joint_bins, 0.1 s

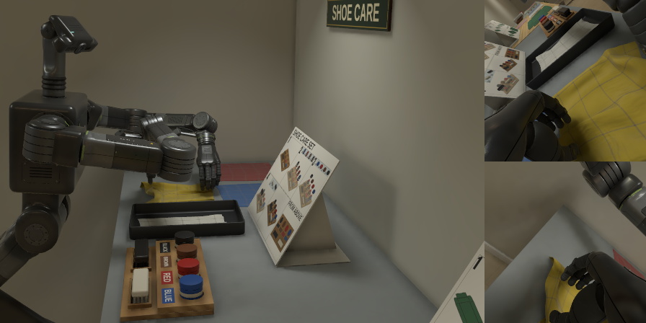R joints 84 0 -86 107 69 -60 18, 280 205 69, 0 3 -100, -1 100 3, 48, tips 15 15 124, 21 79 126, 4 78 125, -13 79 122, -28 81 110. L joints 68 55 -64 96 107 -72 -58, 461 213 31, 0 -2 -100, 0 100 -2, 32, tips 15 -24 124, 21 -70 125, 4 -70 125, -13 -71 122, -27 -73 109. Torso joints 237. Base. Camera 328 -1640 602, 14 96 -25, 99 -14 0

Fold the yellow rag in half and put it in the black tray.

128 128 128 128 128 128 128 127 128 128 128 128 128 128 128 128 128 128 128 128 128 128 128 127 127 128 127 127 129 127 84 128 128 128 128 128 128 128 128 128 128 128 128 128 128 128 128 128 128 128
